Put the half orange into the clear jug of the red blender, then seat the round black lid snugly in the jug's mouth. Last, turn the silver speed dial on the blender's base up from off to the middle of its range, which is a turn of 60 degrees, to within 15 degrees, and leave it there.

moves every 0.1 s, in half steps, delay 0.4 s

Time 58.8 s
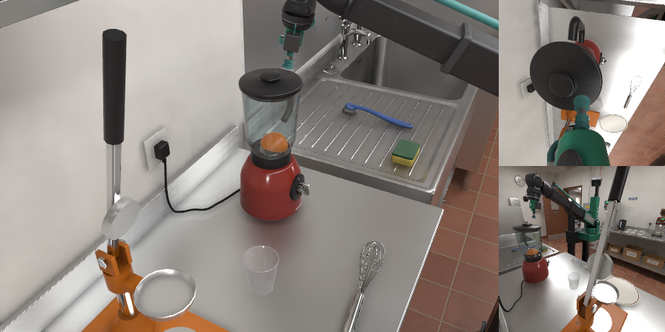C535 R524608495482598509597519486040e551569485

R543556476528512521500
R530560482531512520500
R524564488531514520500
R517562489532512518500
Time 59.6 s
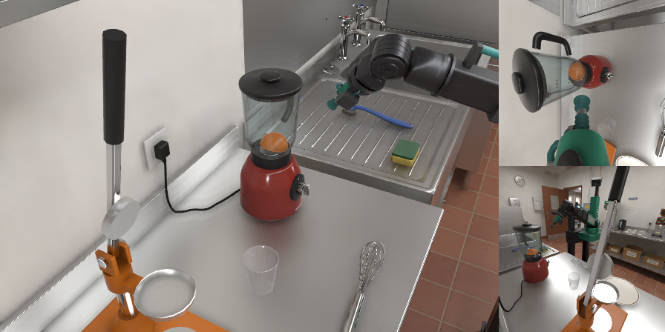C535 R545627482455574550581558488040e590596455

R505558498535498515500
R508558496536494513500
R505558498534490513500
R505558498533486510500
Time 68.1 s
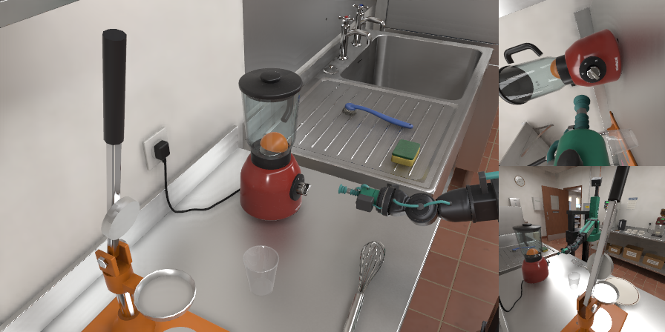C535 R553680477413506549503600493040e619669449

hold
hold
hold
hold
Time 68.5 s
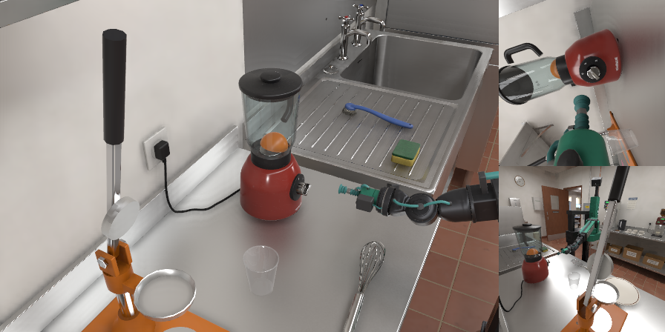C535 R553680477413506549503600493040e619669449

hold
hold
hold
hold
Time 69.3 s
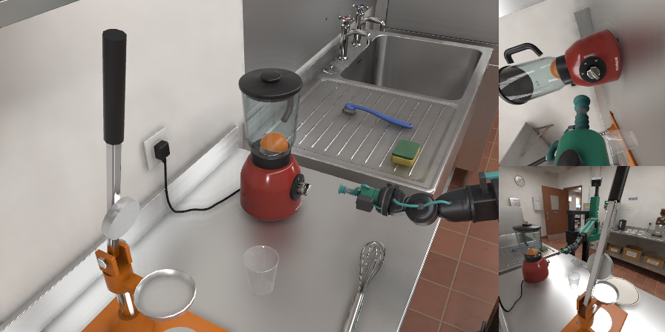C535 R553680477413506549503600493040e619669449

hold
hold
hold
hold
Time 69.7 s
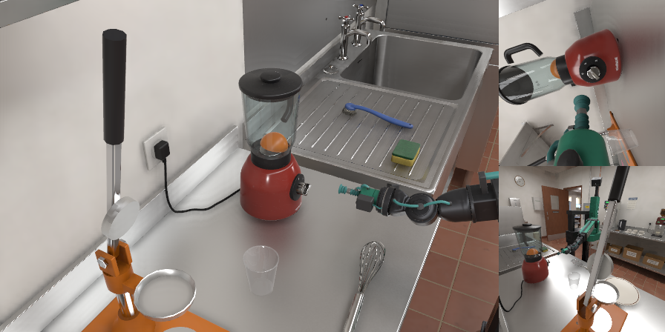C535 R553680477413506549503600493040e619669449

hold
hold
hold
hold
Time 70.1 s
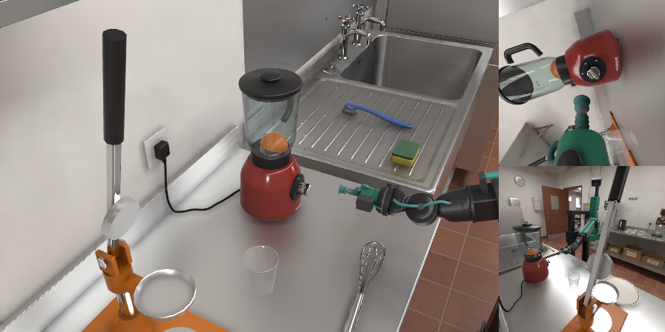C535 R553680477413506549503600493040e619669449

done
